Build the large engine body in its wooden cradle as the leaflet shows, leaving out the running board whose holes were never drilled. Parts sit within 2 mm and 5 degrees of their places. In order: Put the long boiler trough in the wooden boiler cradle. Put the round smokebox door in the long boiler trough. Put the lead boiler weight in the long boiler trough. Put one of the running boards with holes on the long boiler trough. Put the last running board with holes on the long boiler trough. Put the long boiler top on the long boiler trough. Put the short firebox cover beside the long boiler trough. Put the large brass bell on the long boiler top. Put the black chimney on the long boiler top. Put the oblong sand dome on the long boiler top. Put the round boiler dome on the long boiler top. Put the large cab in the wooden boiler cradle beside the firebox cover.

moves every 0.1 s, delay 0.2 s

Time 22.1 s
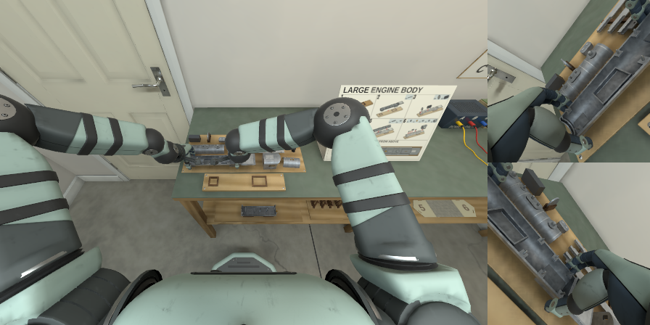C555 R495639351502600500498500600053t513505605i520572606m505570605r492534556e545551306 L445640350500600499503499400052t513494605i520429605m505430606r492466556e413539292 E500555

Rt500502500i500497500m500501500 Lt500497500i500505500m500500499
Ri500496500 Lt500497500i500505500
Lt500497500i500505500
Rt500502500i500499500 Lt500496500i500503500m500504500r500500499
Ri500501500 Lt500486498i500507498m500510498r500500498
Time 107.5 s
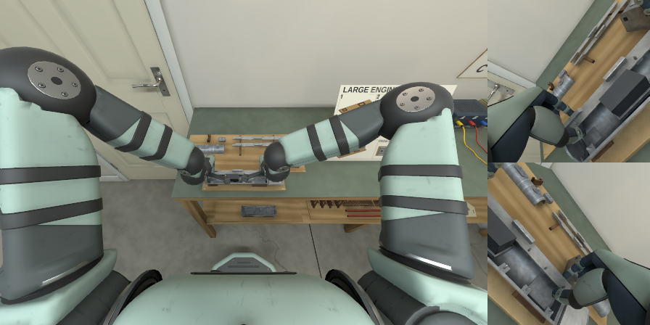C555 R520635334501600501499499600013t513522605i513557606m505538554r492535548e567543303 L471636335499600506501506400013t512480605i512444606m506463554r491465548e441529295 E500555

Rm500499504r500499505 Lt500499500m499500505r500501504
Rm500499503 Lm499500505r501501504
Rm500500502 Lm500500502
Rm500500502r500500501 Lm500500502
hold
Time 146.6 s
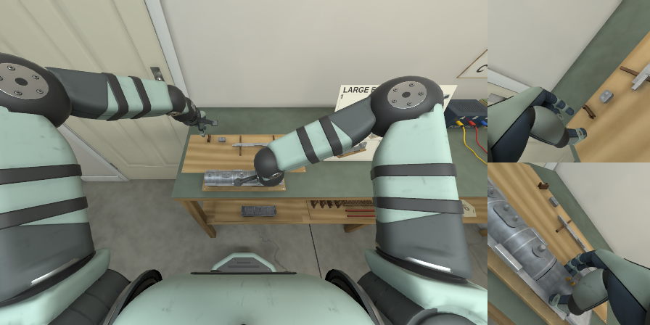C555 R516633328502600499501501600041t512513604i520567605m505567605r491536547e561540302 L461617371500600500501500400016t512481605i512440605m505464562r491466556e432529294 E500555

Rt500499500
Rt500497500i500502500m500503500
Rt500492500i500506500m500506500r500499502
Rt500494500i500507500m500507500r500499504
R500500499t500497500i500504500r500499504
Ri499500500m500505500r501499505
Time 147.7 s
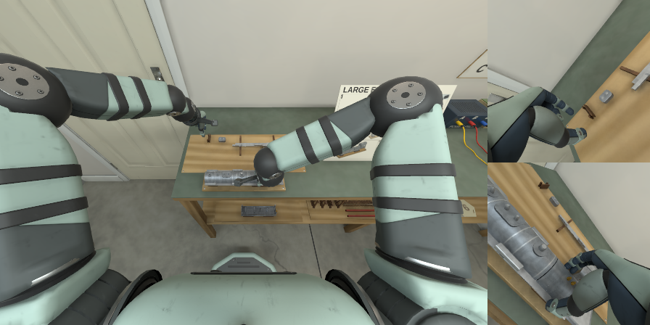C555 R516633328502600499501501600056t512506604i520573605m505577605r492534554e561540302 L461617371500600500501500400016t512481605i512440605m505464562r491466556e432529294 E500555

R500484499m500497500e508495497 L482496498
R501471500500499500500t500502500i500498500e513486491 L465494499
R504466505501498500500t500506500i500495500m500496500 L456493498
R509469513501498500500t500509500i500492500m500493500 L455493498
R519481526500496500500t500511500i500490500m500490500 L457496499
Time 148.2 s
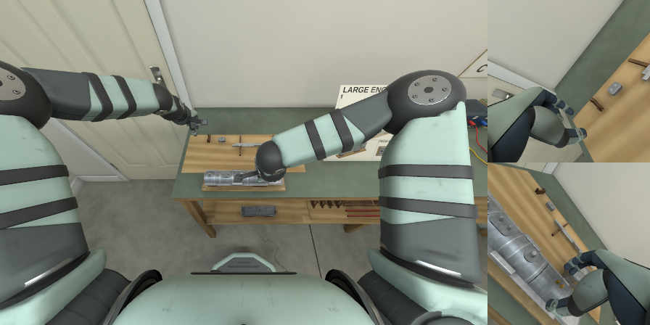C555 R516625328502600499500501600053t512507604i520571605m505573605r491534556e563537300 L451615370500600500501500400016t512481605i512440605m505464562r491466556e427529292 E500555

R528493537500494500500t500511500i500489500m500489500 L462500500
R533499543501493500500t500505500i500495500 L477505500
R533500544501492500500t500503500i500495500m500495500 L493508499
R533500542501492500500i500499500m500499500e529519496 L500505498
R532499541501492500500t501505499i500496499m500498499r500500499e522518498 L501501498
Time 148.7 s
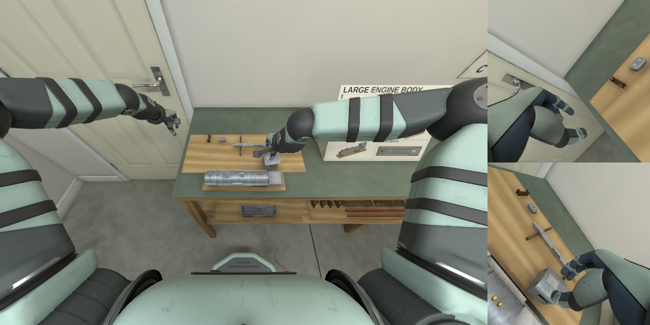C555 R528618346502600499490501600027t512519604i520559605m505560605r491534556e581537295 L432616371500600500501500400016t512481605i512440605m505464562r491466556e416530287 E500555

R532499542501492500500t501500500i500499500m500499500r501500500e514515500
R531499543501492499500t500501500i500499500e506513503
R531500542501493499500t501508498i499496499m500496499r500500499
R530500541501493500500t499500500i500500501m500499500r499500500
R529503540501492500500t500504500i500498500m500498500
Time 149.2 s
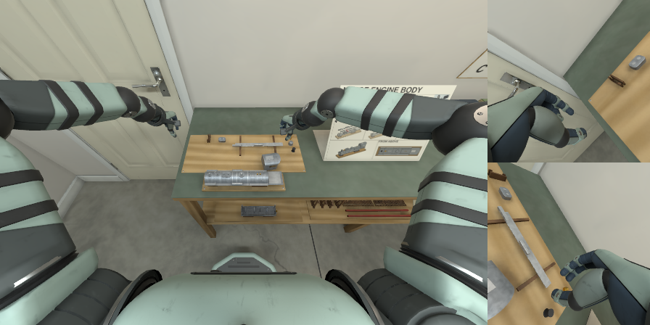C555 R545619369502600499476501597023t513521604i520557605m505558605r492534555e591545294 L432617370500600500501500400016t512481605i512440605m505464562r491466556e415531288 E500555

R527508536501493499500t499496501i501502501m500501501r500500501
R518517523501496499500t500498501i500501500
R508525509
R502529501
R500529499
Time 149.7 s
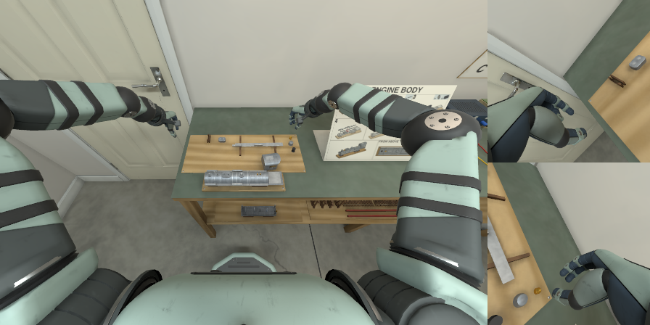C555 R558624386502600500465501594021t513523604i520556606m505556605r492534556e586553300 L432617370500600500501500400016t512481605i512440605m505464562r491466556e415531287 E500555

R500524498
R500517498
R500508499
hold
R500499498
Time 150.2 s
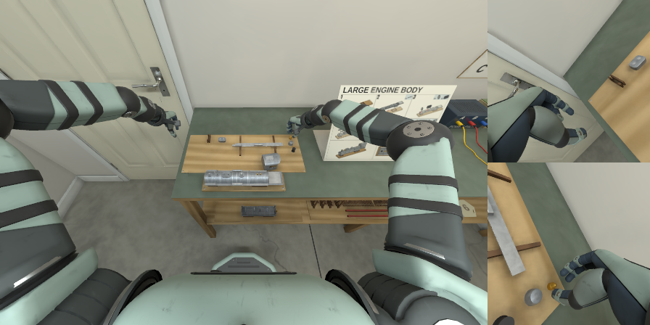C555 R558637387502600500466500594022t513522605i520556606m505556605r492534556e585560302 L432617370500600500501500400016t512481605i512440605m505464562r491466556e415531287 E500555

R500499498
R500500499
R500506499500500501500
R501512498
R501513498500500501500
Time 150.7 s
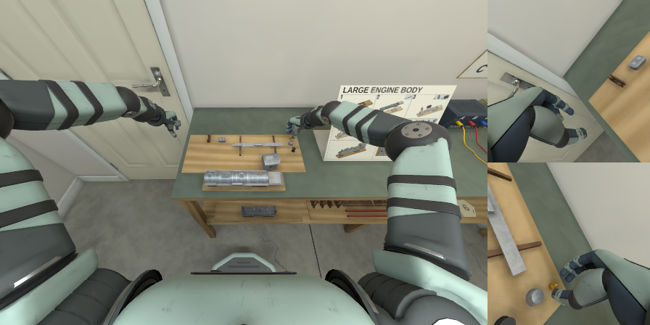C555 R558638387502600501466500594022t513522605i520556606m505556605r492534556e585561302 L432617370500600500501500400016t512481605i512440605m505464562r491466556e415531287 E500555

R500510499
R500505499
hold
hold
Rt500503500i500497500m500498500
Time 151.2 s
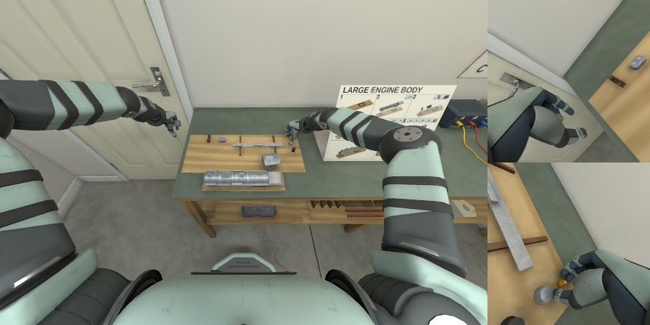C555 R558643387501600500466500594022t513522605i520556606m505556605r492534556e585565303 L432617370500600500501500400016t512481605i512440605m505464562r491466556e415531287 E500555

Rt500506500i500494500m500495500
hold
Rt500506500i500494500m500495500
Rt500506500i500494500m500495500
Rt500505500i500494500m500495500
Rt500506500i500493500m500495500
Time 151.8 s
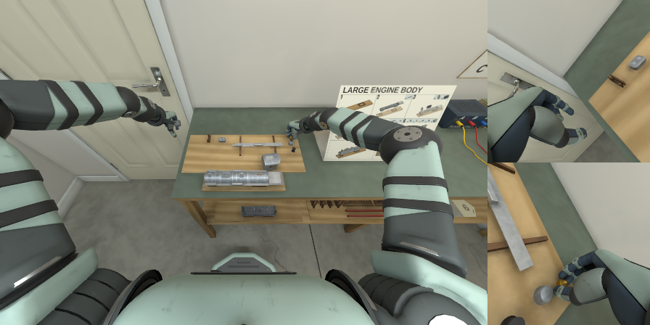C555 R558643387501600500466500594010t513528605i520550606m505551605r492534556e585565303 L432617370500600500501500400016t512481605i512440605m505464562r491466556e415531287 E500555

Rt500504499i500497499m500499499
Rt501509497i499496498m500497498r500500498
Rt501511495m500496497
Rt501510496r500500497
Rt501511497i499494498m500494498
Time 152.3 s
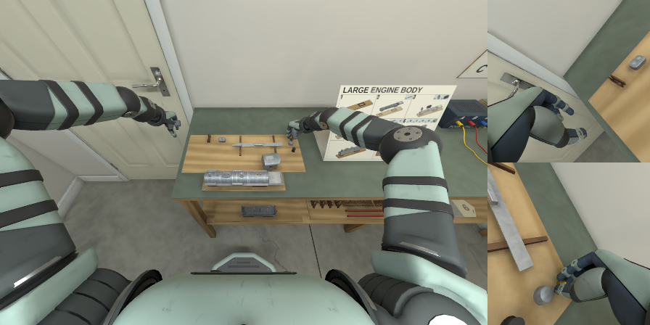C555 R558643387501600500466500594005t513530605i520546606m505549605r492534555e585565303 L432617370500600500501500400016t512481605i512440605m505464562r491466556e415531287 E500555

Rt501510497r500500498
hold
Rr500500498
hold
R500494498
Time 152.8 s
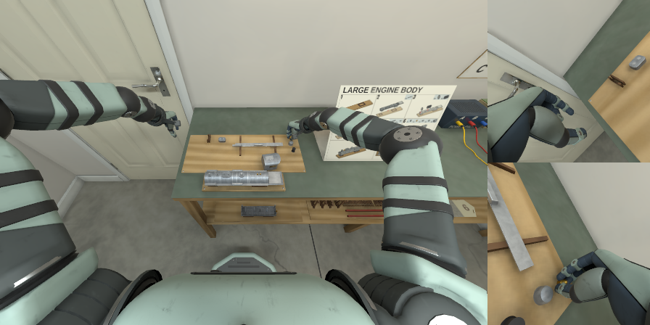C555 R558643387501600500466500594003t513531605i521546606m505549606r492534552e585565303 L432617370500600500501500400016t512481605i512440605m505464562r491466556e415531287 E500555

R500487498r500500498
R500477499e501491498
R500471499e501490498
R500468499r500501498
R500468498
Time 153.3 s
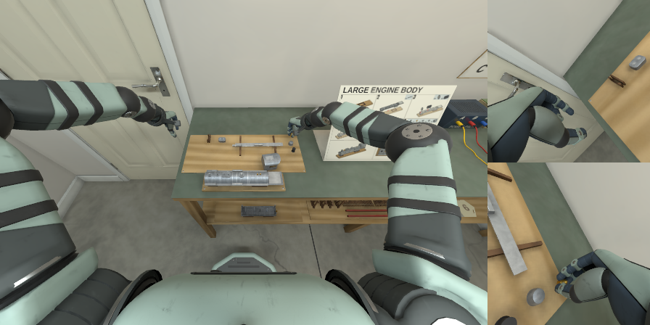C555 R558636387501600501466500594003t513531605i521546606m505549606r492534549e586562302 L432617370500600500501500400016t512481605i512440605m505464562r491466556e415531287 E500555

R498468498
R495470495
R482477486500499500500m500493497r500501499
R469486476500498500500
R461494470501497501500
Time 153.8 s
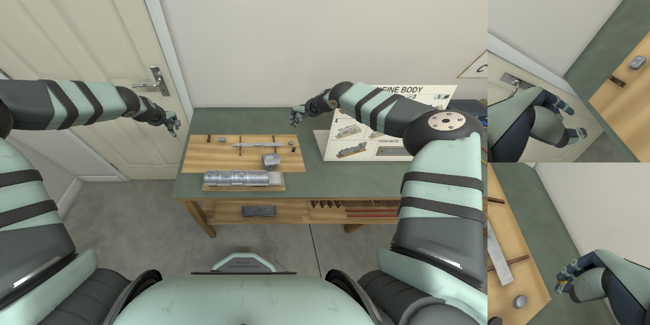C555 R556620385501600501465500594003t513531605i521546606m505549606r492535548e587553299 L432617370500600500501500400016t512481605i512440605m505464562r491466556e415531287 E500555

R459499467501497501500
R459500467500497501500
R458500468500497501500e493496502
R458500468500497500500e490497504
R458500468500497500500
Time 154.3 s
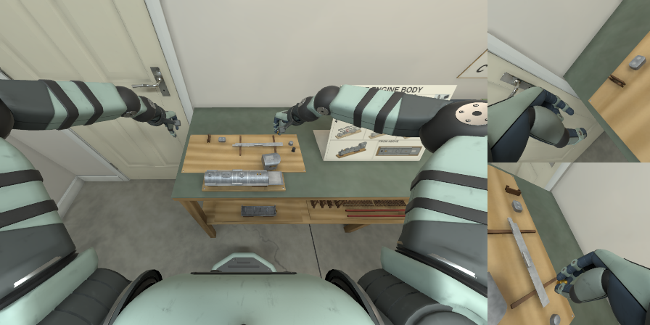C555 R535618370500600502460498592003t513531605i521545606m506548606r492536547e588546297 L432617370500600500501500400016t512481605i512440605m505464562r491466556e415531287 E500555

R459500468500497501500
R459500467500497501500
R459500467500497501500
R459500468501497501500
R459500468501497501500
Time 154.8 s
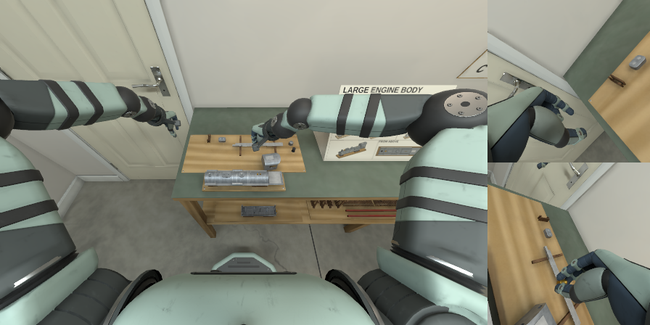C555 R513619353499600502456498590003t513531605i521545606m506548606r492536547e580543299 L432617370500600500501500400016t512481605i512440605m505464562r491466556e415531287 E500555

R459500468500496500500t502511497e468498507
R459500467500496500500
R459501467500497501500
R461502469501497501500
R465505471
